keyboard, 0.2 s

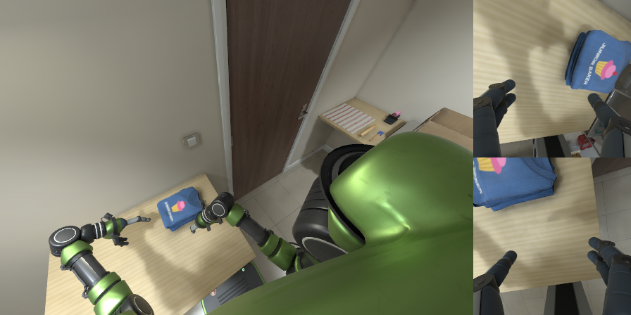R -139 783 218, -11 99 6, 91 7 41, 111, tips 0 -65 145, 12 64 147, -12 63 147. L -465 782 196, 27 95 16, 70 -30 65, 113, tips 0 65 145, 12 -64 146, -12 -64 146. Base. Camera 1817, 0 78 63, 100 0 0

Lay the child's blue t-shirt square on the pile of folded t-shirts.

R> d23 r3 s3 k1 e1 j1 z11 thumb 0 -3 0 index 0 3 0 middle 0 4 0 L> r2 s13 q1 z10 thumb 0 3 0 index 0 -3 0 middle 0 -3 0
